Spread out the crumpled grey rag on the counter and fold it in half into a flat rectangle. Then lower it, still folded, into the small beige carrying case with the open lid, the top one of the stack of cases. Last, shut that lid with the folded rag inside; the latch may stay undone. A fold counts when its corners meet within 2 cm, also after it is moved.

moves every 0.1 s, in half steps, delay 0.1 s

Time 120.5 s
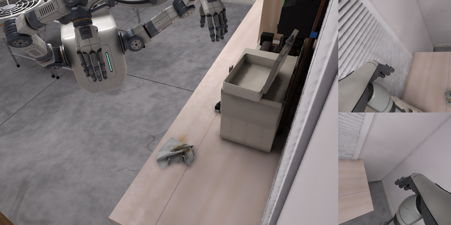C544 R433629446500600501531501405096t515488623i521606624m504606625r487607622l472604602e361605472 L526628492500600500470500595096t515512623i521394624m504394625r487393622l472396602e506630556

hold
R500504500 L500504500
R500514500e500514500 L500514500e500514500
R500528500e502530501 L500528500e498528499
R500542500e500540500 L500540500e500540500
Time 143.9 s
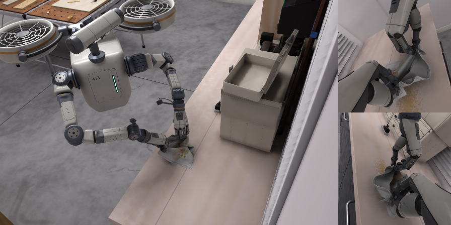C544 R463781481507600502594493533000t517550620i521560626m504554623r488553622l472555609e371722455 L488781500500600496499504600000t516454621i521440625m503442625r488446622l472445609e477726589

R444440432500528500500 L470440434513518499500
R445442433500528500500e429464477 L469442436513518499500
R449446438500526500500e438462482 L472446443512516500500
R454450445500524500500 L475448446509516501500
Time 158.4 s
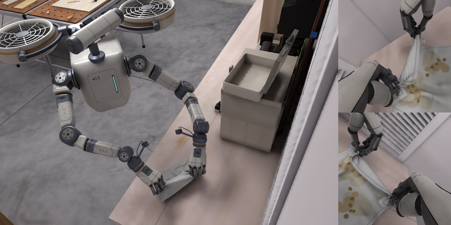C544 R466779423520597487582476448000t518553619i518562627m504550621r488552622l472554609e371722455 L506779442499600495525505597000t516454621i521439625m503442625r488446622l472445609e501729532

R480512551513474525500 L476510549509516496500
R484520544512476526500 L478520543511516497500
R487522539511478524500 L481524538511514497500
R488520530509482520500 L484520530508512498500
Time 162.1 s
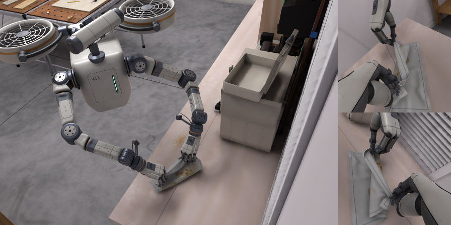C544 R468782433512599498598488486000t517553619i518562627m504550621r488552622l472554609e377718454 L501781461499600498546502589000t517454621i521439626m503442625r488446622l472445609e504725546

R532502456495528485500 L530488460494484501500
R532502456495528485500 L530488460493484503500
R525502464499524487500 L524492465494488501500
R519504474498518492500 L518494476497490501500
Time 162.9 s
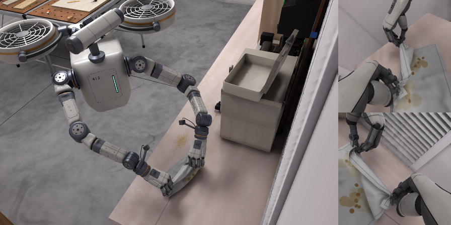C544 R475783424521598492591478466000t517553619i518562626m504550621r488552622l472554609e383720458 L507778453498600494536506593000t517454621i521439626m503442625r488446622l472445609e503726540

R480510528504486509500e485492490 L474514533506512499500
R481510526503486511500 L477518533504512498500
R482514524503488511500 L478524531504512498500
R484516525504488512500 L480526528506512499500
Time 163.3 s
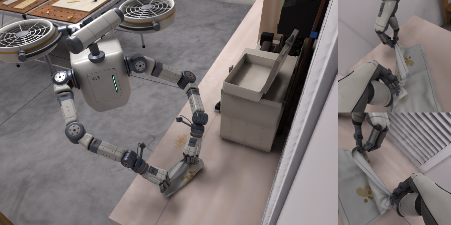C544 R470785430514599496596485475000t517553619i518562627m504550621r488552622l472554609e379719456 L501782460499600497544503590000t517454621i521439626m503442625r488446622l472445609e504725546

R487516520503490511500 L483522523504512500500
R490512515502492508500 L487518518503508499500
L492512509501504498500
R499502502502498501500 L498504503500502500500
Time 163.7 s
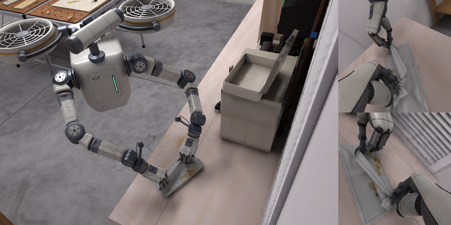C544 R467788434508600498598492481000t517553619i519562627m504550621r488552622l472554609e379719456 L498786465500600500551500586000t517454621i521439626m503442625r488446622l472445609e503726548

L500500500
R500500500
R499500502 L500500500
R497504508499496502500 L497506508
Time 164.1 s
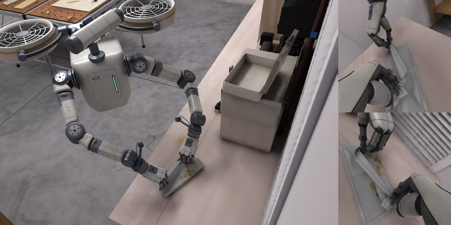C544 R467788434507600499598493482000t517553619i519562627m504550621r488552622l472554609e379719456 L498787465500600500551500586000t517454621i521439626m503442625r488446622l472445609e503726548

R496508514501494503500 L494512517
R495514523501490503500 L493516526
R493518526501488503500 L494520529500498500500
R492520524500488500500 L494522525496498502500
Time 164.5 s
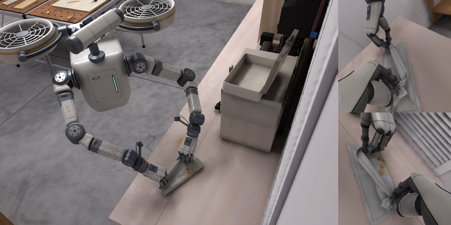C544 R466791439506600500599494489000t517553619i519562627m504550621r488552622l472554609e379721457 L497790470500600500551500586000t517454621i521439626m503442625r488446622l472445609e503725553

R495522516499490497500 L496524518492498505500
R499520506500492493500 L501522510490500505500
R503516499500496488500 L503518502489500507500
R501514494499498490500 L506514499489500507500
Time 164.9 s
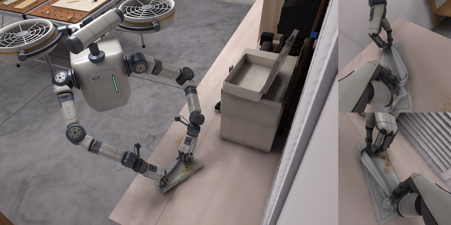C544 R466795441511599500599489495000t517553619i519562627m504550621r488552622l472554609e377725459 L496795472496600492550509586000t517454621i521439626m503442625r488446622l472445609e501727556

R500510496498500492500 L504510498490500505500
R502504497
L502502501
hold
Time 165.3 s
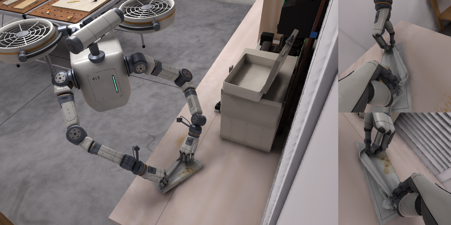C544 R466796440514599499599486495000t517553619i519562627m504550621r488552622l472554609e377727460 L497796471493599488550514586000t517454621i521439626m503442625r488446622l472445609e499729557

hold
R499500502t502517490
Rt501507496i502484494m500504502r499505500l500505500 L499502502t501488494i499513495m501504498r500496500l499496501
R499500502t499487503i502497498m500513504r499511500l499509500 Lt499507501i500501499m501495500r500489500l499492501
R501500503t498474505i502506499m500518504r500514500l500517500 Lt498521503i500492500m501489500r500485500l500488500
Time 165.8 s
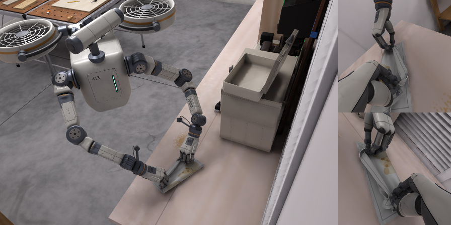C544 R466796440514599499599486495000t517553619i520562626m504552622r487554622l472556609e377727459 L497796472493599488550514586000t517454621i521439625m504442625r488444622l472443609e499729557

R501500503t498471505i500510499r501509499 L499500502t498523503i500490500m500488500
Ri500510500m500508500r500509500 Lt499517502r500493500l501492500
R499498502t499492501i500504500m500503500l501503500 L501500503m500497501l500494500
R499500502 Lt500505500l500496500
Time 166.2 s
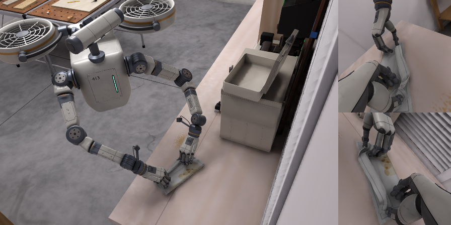C544 R466796441514599499599486495031t515524624i521570625m504569625r488568621l472571609e376726459 L497796472493599488550514586029t515474624i521430625m504429625r488430622l472431609e499729557

R501500503r500501500l500501500 L501502503t501504501m500501500
R500500504 L501502503
R500500504 L501502503
hold
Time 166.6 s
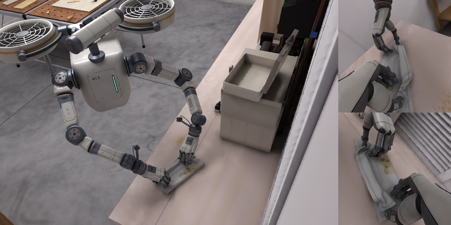C544 R466796441514599499599486495032t515523625i521570625m504570625r487570622l473572609e376726459 L497796472493599488550514586031t515476624i521430625m504430625r488430622l472428609e500729557

L499502502t501504501
hold
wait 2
R502502501
R502506504 Lt501502500
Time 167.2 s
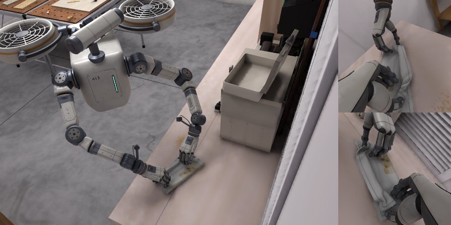C544 R466796441514599499599486495032t515523625i521570625m504570625r487570622l472572609e376726459 L497796472493599488550514586032t515477625i521430625m504430625r488430622l472428609e500728558

R501506506
R500506504
R501508503
Rt502501500
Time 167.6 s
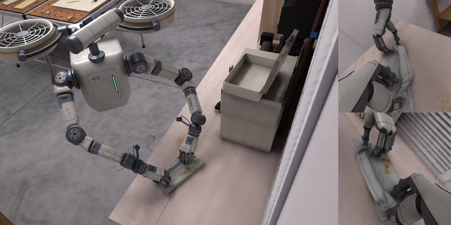C544 R467797442514599499599486495031t514523625i521570625m504570625r487570622l472572609e376727459 L497796473493599488550514586032t515477624i521430625m504430625r488430622l472428609e500728558

hold
hold
L503502502t501504500i500498500m500498500r500498500l500497500
Rt503500500 L504502505t501507500i500496500m500495500r500495500l500495500
R499506502 L504502505t501508500r500496500
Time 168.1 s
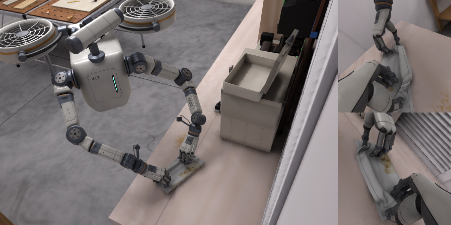C544 R467797442514599499599486495031t514524624i521570625m504570625r487570622l472572609e377727460 L497796473493599488550514586034t515478624i521429625m504429625r488428622l472426609e500728558

L505502503t500509500i500495500m500495500r500495500l500495500
L504502505t500508501i500497500
L504502505t499510500i500496500m500496500r500496500l500496500
L504502505i500497500
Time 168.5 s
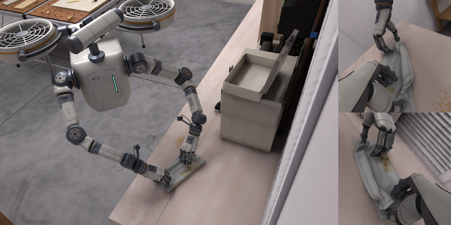C544 R467797442514599499599486495030t516525624i521570625m504570625r487570622l472572609e377727460 L498796474493599488550514586045t516484624i521423625m504423625r488423622l472420609e500728558

L506502506t499510500i500496500m500496500r500496500l500496500
L506502506t500509500i500497500
Rt500498500 L505502503t500510500i500496500m500496500r500495500l501496500
Rt500497500 L504502505m500497500
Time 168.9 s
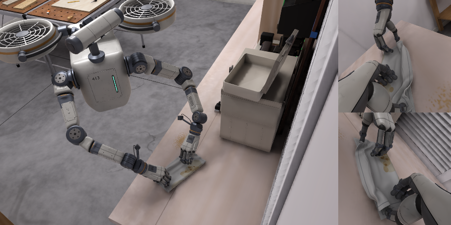C544 R467797442514599499599486495030t516525624i521570625m504570625r487570622l472572609e376727460 L499795475493599488550514586058t515491624i521419625m504418625r488418622l472415609e500727559

L504502505
Lt499504500i500499500
Le503496499
Rt499497501 Lt499501500
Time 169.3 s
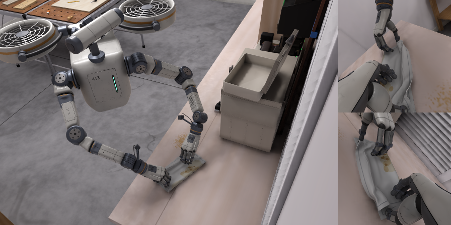C544 R467797442514599499599486495030t516525624i521570625m504570625r487570622l472572609e376727460 L499795475493599488550514586063t515495624i521417625m504417625r488416622l473414609e500727559

Rt499496501 L502504501
Lt500499500
R498506499501500503500
R498508499500500507500 Lt500499500
R498508499501500510500t499496501 Lt500498500
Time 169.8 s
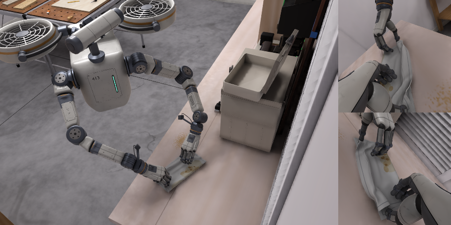C544 R467797442513599499599487495030t515525624i521570625m504570625r487570622l472572609e378726460 L499795475493599488550513586062t515494624i521417625m504417625r488416622l473414609e500726559

R499508497502502508500t499493501i500501500m500502500r500502500l500502500
R499508497500506507500 Lt500498500
R500508496500510504500t499490501i500503500m500504500r500503500l500503500 Lt500497500
R500508496499512502500t499490501
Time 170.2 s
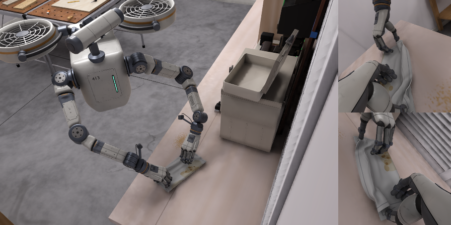C544 R467797442508600500599492492032t515524624i521571625m504571625r487572622l472574609e380725460 L499795476494599488550513586060t515492624i521417625m504417625r488416622l473414609e500726559

R500508496500512500500t499488501i500504500m500504500r500504500l500504500e502494497
R500508496500510500500t499489500m500502500r500503500 Lt499498501
R500508496501510503500t500488500i500504500m500503500r500504500l500504500
R500508496501510503500t500489500
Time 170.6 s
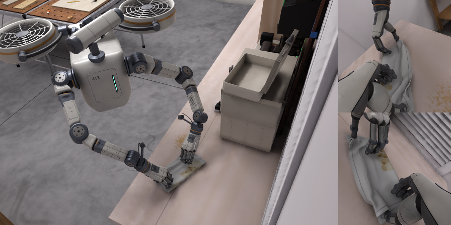C544 R468797442507600499598492484044t515517625i521575625m504575625r487576622l472578609e381724459 L499795476494599488550513586059t515490625i521417625m504417625r488416622l473414609e500726559

R500508496499510502500t500489500i500503500m500504500r500504500l500503500 Lt500499500
R499508494499510502500i500502500
R499508494500508500500t500491500i500504500m500504500r500504500l500504500
R500508496500508500500t500494500i500503500
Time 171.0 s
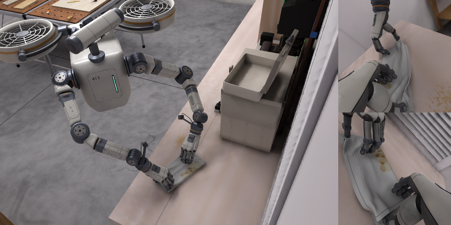C544 R469797441506600499597494477054t515510625i521579625m504579625r487580622l472581610e382723460 L499795476494599488550513586057t515489625i521417625m504417625r488416622l473414609e501726559

R500508496499508502500t499493499i500504500m500503500r500503500l500504500 Lt500501500
R500508496499508502500e500512507
R500508496500508500500t499496499e499516509
Rt500498500i500499500m500499500r500497500l500496500 Lt500501499
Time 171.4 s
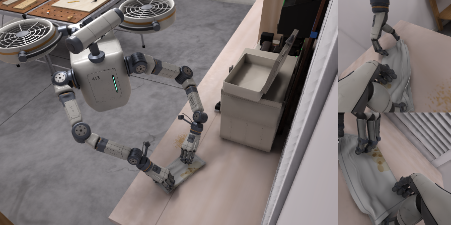C544 R470797440505600498595495471063t515505624i521583625m504583625r487583622l472586610e383725461 L499795475494599488550513586057t515489625i521417625m504417625r488416622l473414609e501726559

R497506498500502500500t500507501i500496500m500498500r500494500l500492500 Lt500502499
Rt501514501i500493500m500496500r500494500
Rt501517499i500493499m500496499
Rt501513499m500496499r500497500l500498500
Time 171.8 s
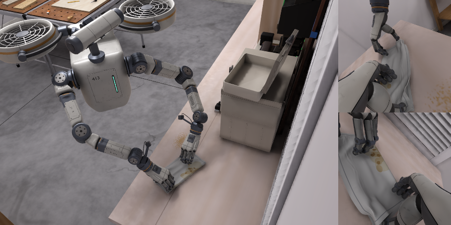C544 R470797440505600499595495469053t515511625i521578625m504580625r487578622l472579610e383725461 L499796476494599488550513586058t515489624i521417625m504417625r488416622l473414609e500727559

Ri500496500m500495500r500494500l500495500 Lt501502501
Rt500502500r500493500l500494500
Rt500500501m500496500r500494500l501494500 Lt501502501
Ri500498500m500497500r500496500l501496500
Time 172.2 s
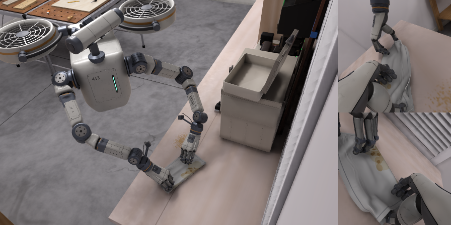C544 R470797440505600499595495469039t515520624i521573625m504575625r487572622l472574610e383725461 L499795475493599488550514586058t515490624i521417625m504417625r488416622l473414609e500727559

Rr500497500l500497500
Ri500498500m500498500r500497500l500497500 Lt501503500
Rt500493500i500509500m500509500r500511500l500513500
Rt500488500i500512500m500511500l500516500
